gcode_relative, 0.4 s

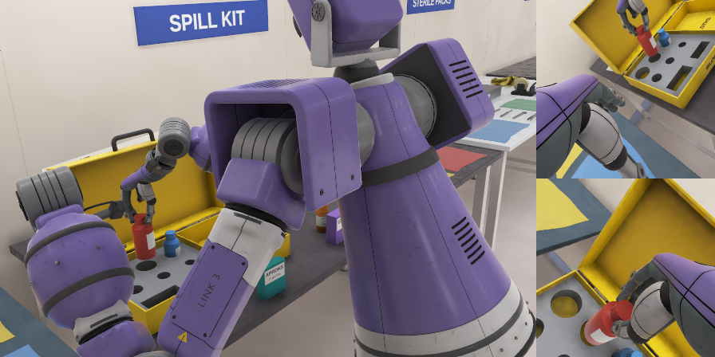R 587 79 170, 0 1 -100, 95 31 0, 22, tips 15 28 124, 24 65 125, 7 66 125, -10 43 56. L 356 340 212, 0 0 -100, -91 42 0, 96, tips 15 12 123, 21 -106 124, 4 -106 125, -13 -107 122. Base. Camera -368 647 649, 65 -68 -35, -73 -68 -4

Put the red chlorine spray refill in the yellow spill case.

T1 G91 G1 X3.7 Y1.9 Z-20.5 A0.0 B0.0 C0.0 S7.8
